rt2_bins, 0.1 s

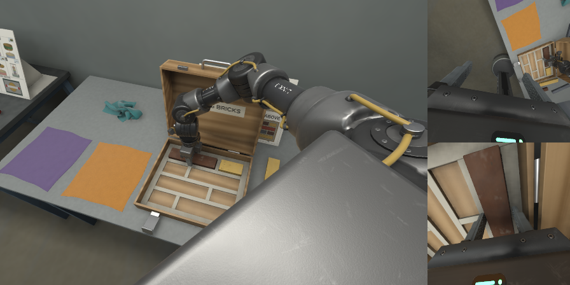R 527 -246 28, 0 0 -100, 60 -80 0, 57. L 565 246 576, 0 0 -100, 0 -100 0, 110. Base. Head -37 54. Camera 108 -44 777, 46 -35 -81, -61 -80 0

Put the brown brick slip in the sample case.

0 128 128 134 128 128 128 124 128 128 128 128 128 128 0 128 128 128 128 128
